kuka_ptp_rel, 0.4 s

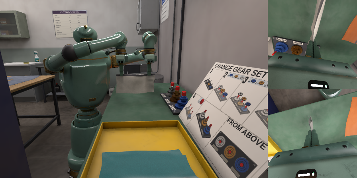R joints 120 -7 -79 72 -126 130 -22, 480 94 176, 1 0 -100, -83 56 -1, 2. L joints 117 39 -80 83 151 -140 -24, 576 243 175, 0 0 -100, -83 55 0, 2. Torso joints 199. Base. Camera 1269 -375 322, -79 56 -26, 58 81 -1

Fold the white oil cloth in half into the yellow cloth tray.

R: GRIP(0.0)
L: PTP_REL {A1 0.01, A2 0.06, A3 0.01, A4 0.06, A5 0.01, A6 0.01, A7 0.01}
L: GRIP(0.0)
SET_base({forward 9.3, left -6.6, turn_left 0.00})
